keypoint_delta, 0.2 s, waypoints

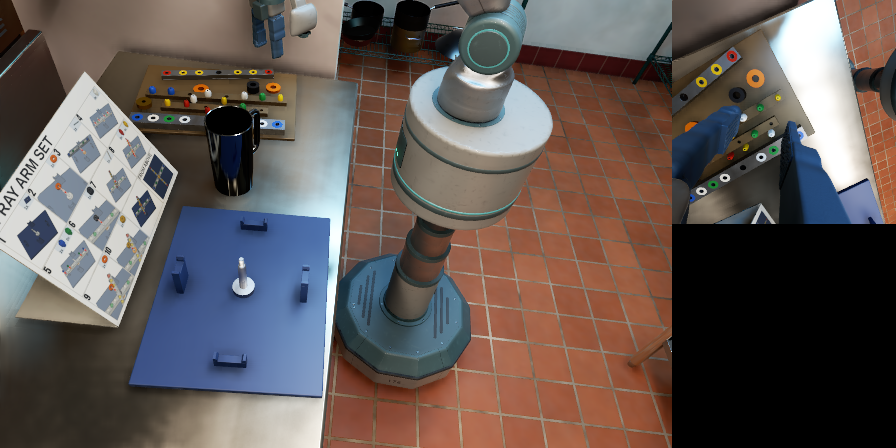R -86 698 1150, 10 99 -4, 71 -9 -70, 53. Base. Camera 1777, 7 76 64, 100 -10 0

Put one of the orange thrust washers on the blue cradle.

R501537537501501493507501514
